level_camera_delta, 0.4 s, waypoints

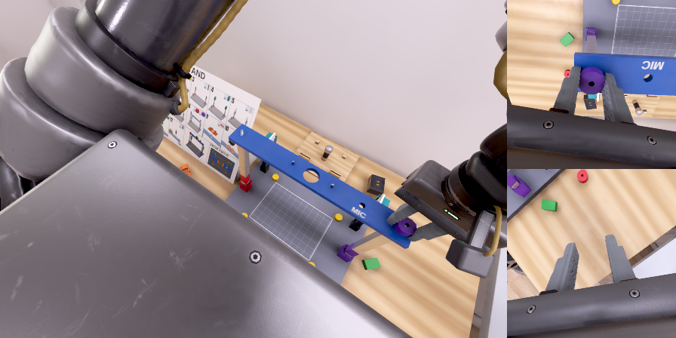R 496 433 2, -21 88 43, 89 0 45, 34. L 254 352 100, 0 100 0, -68 0 73, 27. Base. Camera 634, 0 86 51, 100 0 0

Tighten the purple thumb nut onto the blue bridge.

R500500500 L499500500500443500515
